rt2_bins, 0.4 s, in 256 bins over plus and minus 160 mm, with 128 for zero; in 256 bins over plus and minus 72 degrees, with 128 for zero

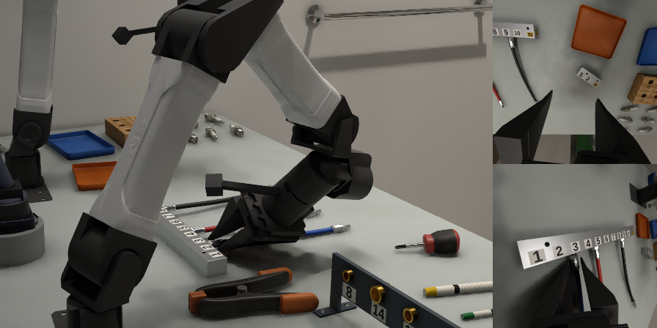R 279 -102 819, -40 56 -73, -9 76 64, 20. L 311 242 955, 0 2 -100, 4 100 2, 75. Camera -97 -1124 1278, 36 88 -30, 93 -37 2

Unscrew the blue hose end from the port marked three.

0 128 127 128 100 128 126 169 128 128 128 128 128 128 0
